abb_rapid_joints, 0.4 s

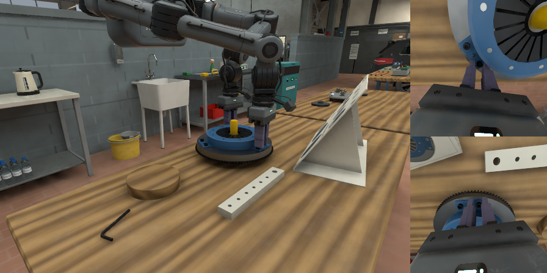R joints 73 -4 -93 35 -75 -8 -57, 578 -26 940, 0 0 -100, 11 -99 0, 18. L joints 79 22 -112 105 -68 -17 -21, 370 84 933, 0 0 -100, -22 -98 0, 18. Torso joints 560. Base. Camera 942 -670 1218, -65 68 -33, 73 68 -2
T_ROB_R: MoveAbsJ [73.0,-4.1,-93.3,35.5,-75.1,-7.9,-57.0], vmax, fine, tool0;
T_ROB_R: g_MoveTo 18.0;
T_ROB_L: MoveAbsJ [78.9,22.0,-111.5,105.3,-67.9,-16.6,-20.5], vmax, fine, tool0;
T_ROB_L: g_MoveTo 18.0;
Set_torso [560.2];
Set_base [0.0,0.0,0.0];

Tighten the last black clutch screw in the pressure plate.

T_ROB_R: MoveAbsJ [73.7,-4.3,-97.3,36.9,-73.3,-4.7,-72.5], vmax, fine, tool0;
T_ROB_L: MoveAbsJ [78.9,21.9,-111.6,105.3,-67.8,-16.7,-20.7], vmax, fine, tool0;
Set_base [0.1,-0.1,0.0];
